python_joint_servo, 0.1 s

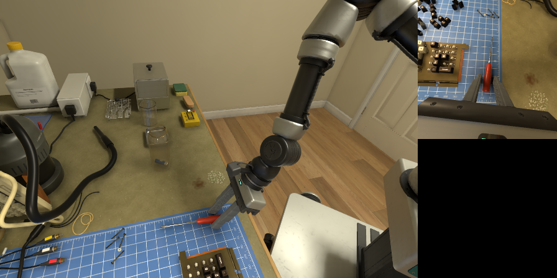R joints 21 57 37 130 26 -25 110, 453 167 21, 36 30 -88, 64 -77 0, 35. Torso joints 260. Camera 338 492 582, 34 -70 -63, -87 -48 7
arm.servo_j([0.360, 0.989, 0.638, 2.262, 0.448, -0.432, 1.925])
arm.gripper.move(0.035)
torso.move(0.260)

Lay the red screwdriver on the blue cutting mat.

arm.servo_j([0.361, 0.990, 0.639, 2.265, 0.445, -0.439, 1.926])
arm.gripper.move(0.054)
